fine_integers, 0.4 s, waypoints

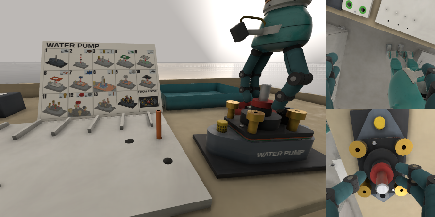R 327 -346 122, -1 0 -100, 92 -39 -1, 46, tips 0 -32 145, 12 31 147, -12 31 146. L 344 275 398, 0 0 -100, 0 -100 0, 126, tips 0 75 145, 12 -74 147, -12 -74 147. Base. Head -29 18. Camera 190 -45 189, 83 -45 -31, -48 -88 0
32706,-34625,12221,-26193,-17339,136,4563,0,-3177,14540,1151,3090,14670,-1152,3102,14640,34369,27540,39776,31409,30,-2,12610,0,7513,14545,1151,-7406,14654,-1152,-7406,14654,0,0,0,-4989,3192

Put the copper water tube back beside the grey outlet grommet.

32784,-34636,14067,-26193,-17340,135,4536,0,-3186,14535,1151,3103,14663,-1152,3114,14633,34372,27541,39771,31409,31,-4,12610,0,7513,14545,1152,-7406,14654,-1152,-7406,14654,9,0,0,-4960,3173
